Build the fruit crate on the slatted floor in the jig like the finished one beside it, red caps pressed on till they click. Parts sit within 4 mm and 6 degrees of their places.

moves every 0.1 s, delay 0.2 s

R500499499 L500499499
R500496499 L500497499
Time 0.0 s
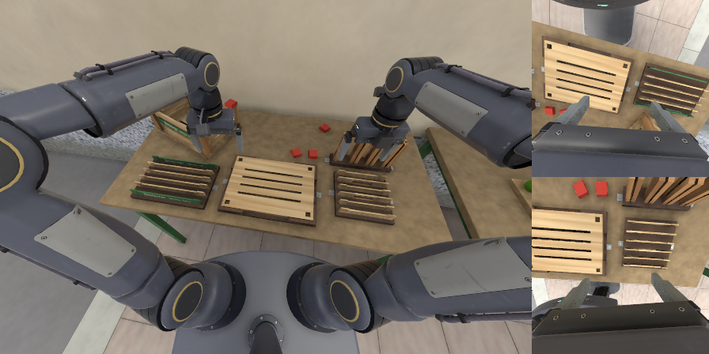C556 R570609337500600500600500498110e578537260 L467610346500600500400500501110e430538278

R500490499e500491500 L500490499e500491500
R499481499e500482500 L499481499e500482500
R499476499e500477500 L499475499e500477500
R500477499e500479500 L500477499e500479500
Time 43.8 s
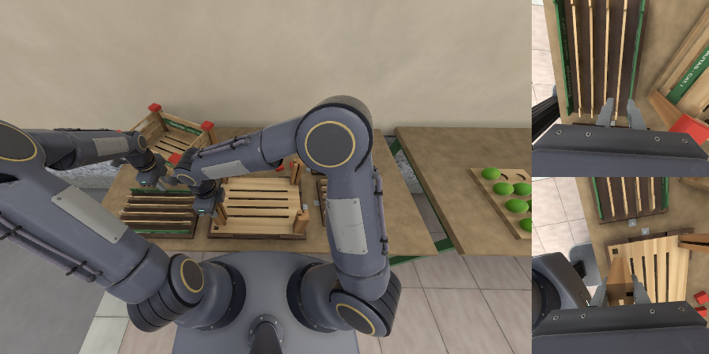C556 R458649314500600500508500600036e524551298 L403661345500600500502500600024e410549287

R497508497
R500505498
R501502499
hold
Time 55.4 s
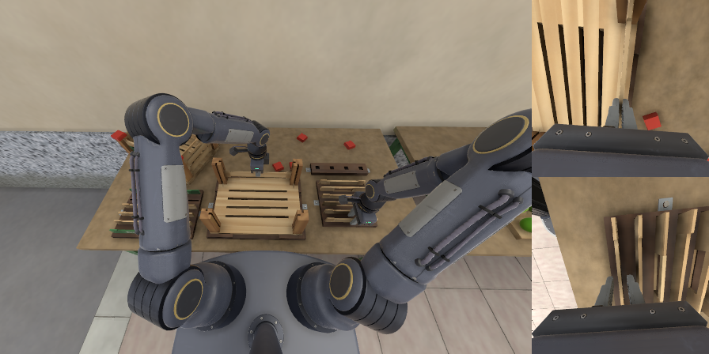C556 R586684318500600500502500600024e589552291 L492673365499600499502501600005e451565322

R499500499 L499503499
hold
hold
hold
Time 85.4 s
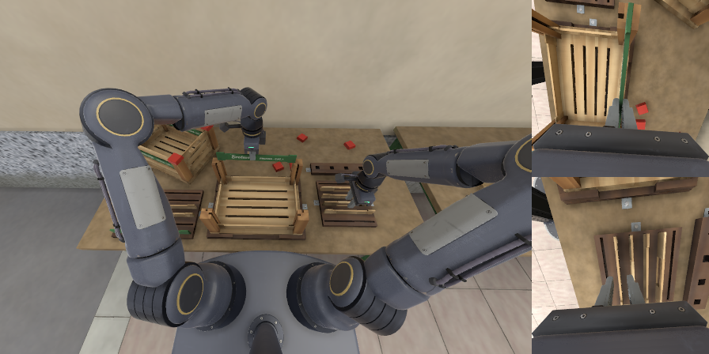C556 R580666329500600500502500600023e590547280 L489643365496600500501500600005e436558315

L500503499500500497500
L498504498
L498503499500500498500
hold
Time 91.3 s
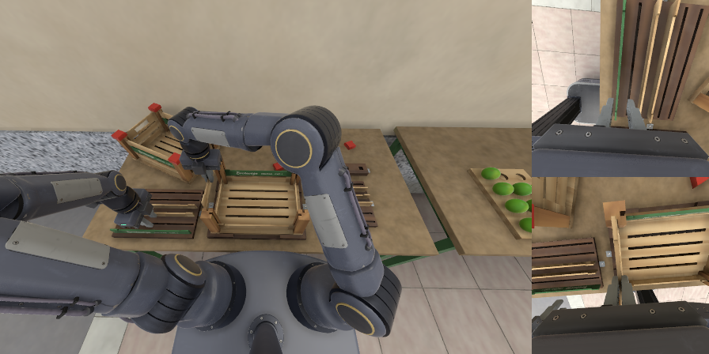C556 R452641339500600495600500498004e517558304 L402661309500600499502501600024e414541262

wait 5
R502499499 L502499499
hold
R502499499
hold
hold
R501501499
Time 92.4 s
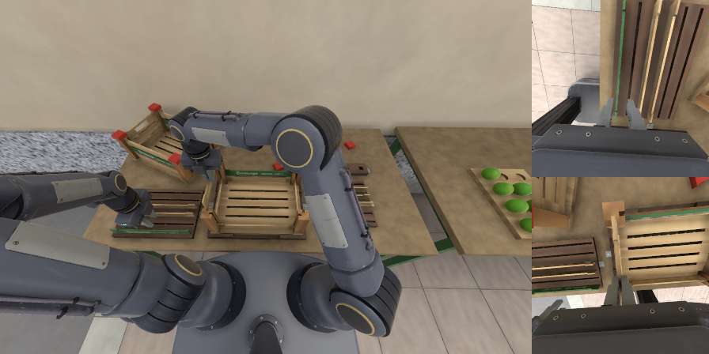C556 R453641339500600495600500498004e518558304 L402661309500600499502501600024e414541262

R501503499
R501504499
R501505500
R501504501
R501503501
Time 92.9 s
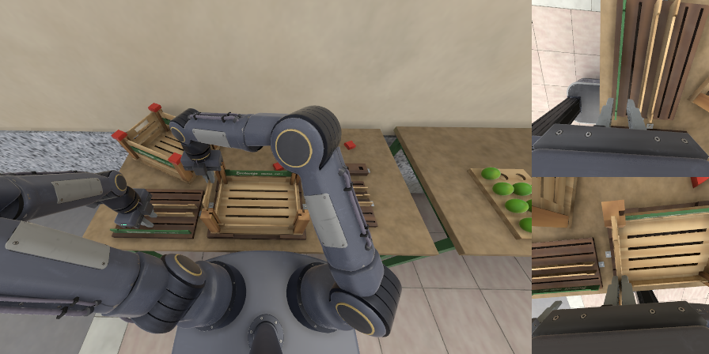C556 R453642339500600495600500498004e517558304 L402661309500600499502501600024e414541262

R500502500502500500500
R501503499504500500500
R501503498504500500500
R501502497503500500500
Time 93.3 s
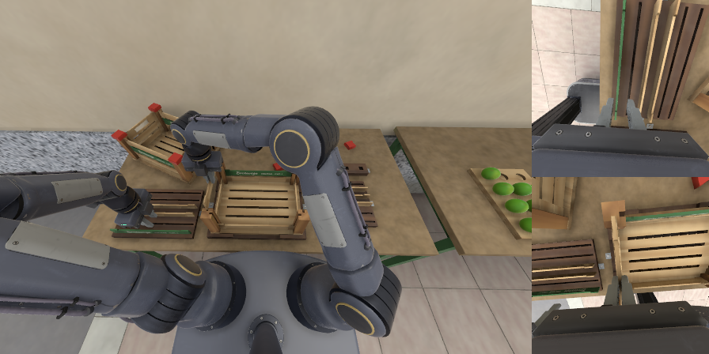C556 R453644339500600496600500498004e517559305 L402661309500600499502501600024e414541262

R501501498
hold
hold
hold
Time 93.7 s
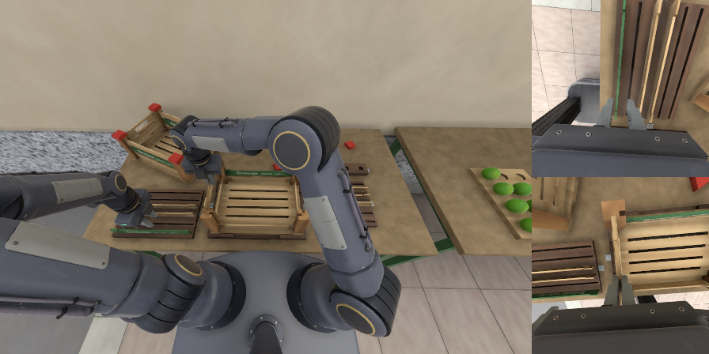C556 R453645339500600500600500498004e517558303 L402661309500600499502501600024e414541262

R501506499 L497504499
R501516499 L492509498
R501531499 L483519497
R501542499 L477527496
R501544499 L477532495
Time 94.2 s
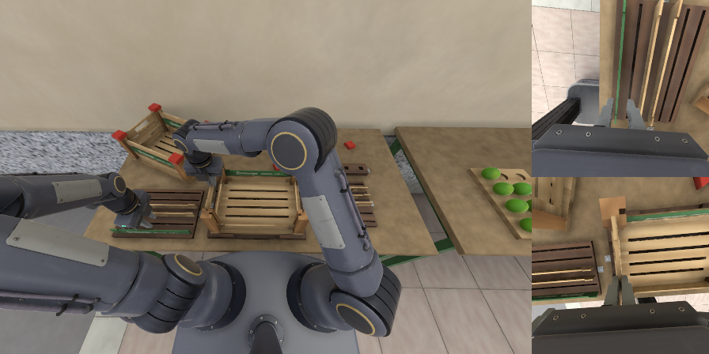C556 R453650339500600500600500498004e516559304 L399664309500600499502501600024e413542264

R501537499 L481533496501499500500
R501524499 L489532497
R501512499 L495529498e479520516
L500520499e486515512
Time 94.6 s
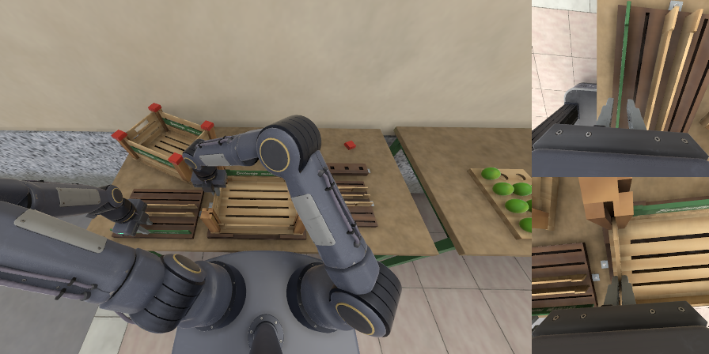C556 R453667339500600500600500498004e512566307 L390678308501600500501500600024e403549271

R502501498500500500519 L501511499500500501476
L501505500
hold
hold
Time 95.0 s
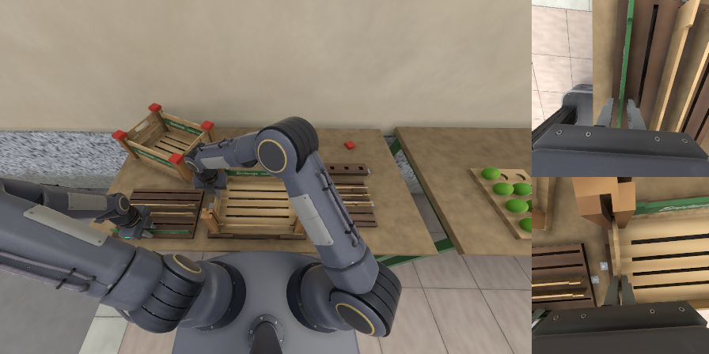C556 R453669339500600500600500498004e511567308 L390686308500600500501500600023e397555276

L501499499
hold
hold
hold
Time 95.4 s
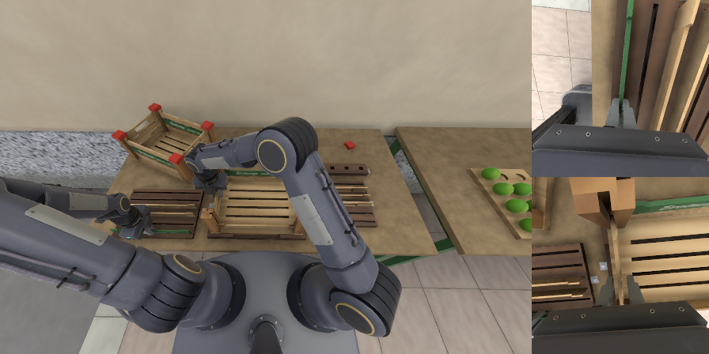C556 R453669339500600500600500498023e511567308 L390686308500600500501500600005e396556277

hold
R500491499 L501492499
R501481499 L501482499
R502467499 L503467499
R506460500500498500500 L507456499
R518465501500494500500 L513449499
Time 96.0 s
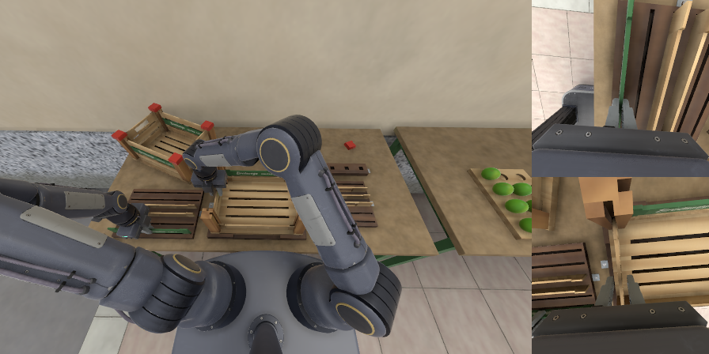C556 R453664339500600500600500498023e512565307 L390681308500600500501500600005e398553275

R532478501500490500500 L519448500
R544492502500485500500e537485504 L524449500
R552501503500482500500 L526450500
R556506503500481500500 L526451500500500500500
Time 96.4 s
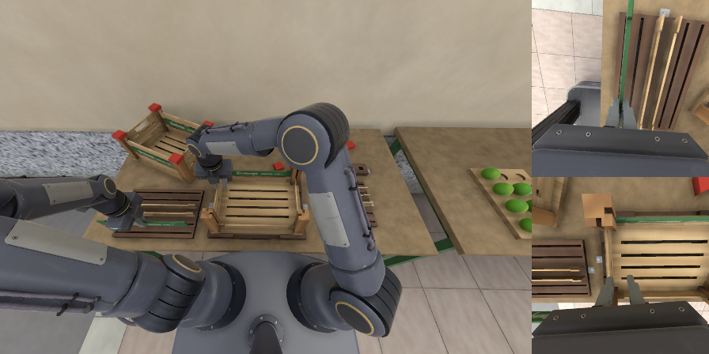C556 R462652339500600500600500508023e520557305 L396660308500600500501500600005e411542263

R557506503500480500500 L527452500500500501500
R557506502500480500500 L532458500
R557506503500480500500 L537467501
R556506503500481500500 L543479501
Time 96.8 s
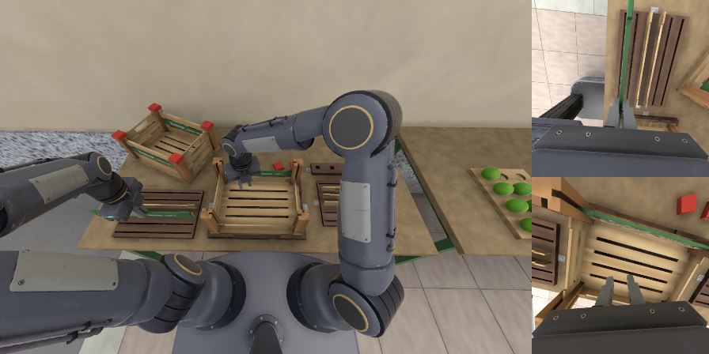C556 R485654341500600500593500536023e538552306 L407640308498600500502500600005e428535251

R557506503500481499500 L548488501
R557507503500480499500 L553496500500500500500e505500492
R556506503500480500500 L555500501500500500500e499500499
R556506503500480500500 L556503501e491501505
